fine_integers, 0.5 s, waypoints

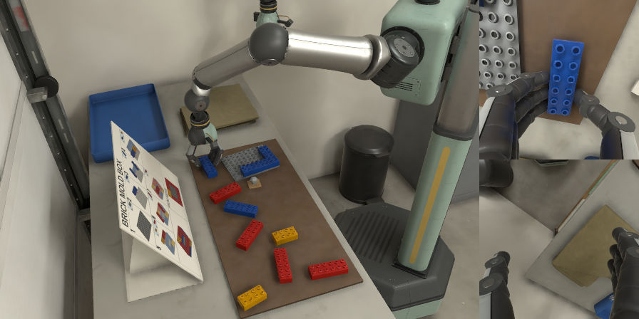R 559 23 233, 0 0 -100, 0 100 0, 126, tips 0 -75 145, 23 74 147, 0 74 147, -23 74 147. L 557 470 30, -1 0 -100, 54 84 -1, 29, tips 0 26 145, 23 -20 147, 0 -20 147, -23 -22 147. Base. Camera -160 1326 938, 43 -64 -64, -85 -52 -6
55940,2309,23325,-5,-31398,33,12610,0,-7531,14509,2303,7364,14674,0,7364,14674,-2303,7364,14674,55701,46961,3048,-8742,-30067,66,2908,0,2639,14543,2303,-1983,14719,0,-2039,14694,-2303,-2152,14691,0,0,0

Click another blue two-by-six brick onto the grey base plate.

55936,2324,23306,-5,-31404,23,12610,0,-7528,14510,2303,7360,14675,0,7360,14675,-2303,7360,14675,54310,46530,6565,-8739,-30066,68,1032,0,-952,12730,2303,93,13887,0,-327,13978,-2303,-307,13978,0,2,-3
